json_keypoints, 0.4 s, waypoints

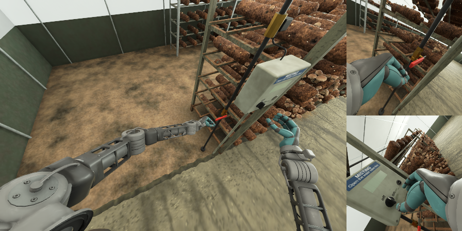R 749 -131 1046, 47 88 0, 88 -47 0, 50, tips 15 14 124, 21 79 125, 4 79 125, -12 80 122. L 748 94 759, 41 -73 -55, -87 -50 0, 0, tips 14 -45 123, 23 -50 125, 3 -48 124, -12 -51 122. Base. Camera 217 46 1487, 46 37 -81, 62 -78 0
{"right": {"points": [691.9, -237.2, 1046.5, 717.8, -115.0, 1045.9, 779.4, -147.9, 1046.0], "thumb": [15.2, 14.4, 124.5], "index": [21.0, 79.2, 125.5], "middle": [4.1, 79.3, 125.1], "ring": [-12.4, 80.1, 121.7]}, "left": {"points": [698.2, 181.1, 824.3, 739.1, 88.6, 758.8, 756.5, 98.5, 758.8], "thumb": [14.3, -45.4, 122.6], "index": [22.5, -50.1, 125.3], "middle": [3.3, -48.3, 123.9], "ring": [-12.3, -50.8, 121.8]}, "base": [0.0, 0.0, 0.000]}

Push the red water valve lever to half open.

{"right": {"points": [691.8, -237.0, 1045.8, 717.6, -114.7, 1045.9, 779.4, -147.8, 1045.9], "thumb": [15.1, 14.3, 124.4], "index": [21.0, 80.0, 125.6], "middle": [4.1, 79.8, 125.4], "ring": [-12.4, 80.2, 121.7]}, "left": {"points": [720.1, 169.9, 851.8, 761.0, 78.2, 785.4, 778.4, 88.1, 785.3], "thumb": [14.8, -42.8, 122.7], "index": [22.0, -46.6, 123.8], "middle": [4.2, -48.3, 124.4], "ring": [-12.3, -46.8, 121.8]}, "base": [-0.1, 0.0, -0.001]}
